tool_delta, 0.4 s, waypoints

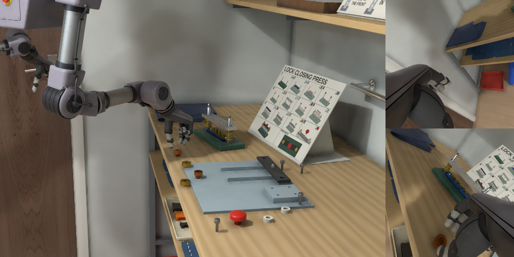R -46 539 1754, 3 100 3, 68 -4 73, 34, tips 15 22 125, 23 72 125, 5 71 126, -11 40 66, -27 38 59. L -562 415 2057, 0 100 0, -61 0 -79, 96, tips 15 12 123, 26 -105 124, 5 -106 125, -16 -106 122, -40 -102 103. Base. Camera 589, 0 27 96, 100 -1 0

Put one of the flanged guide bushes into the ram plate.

R499500515501500500501t500500500i500500500m500500500r500500501l500499500 L500500500t500500500 B500500500
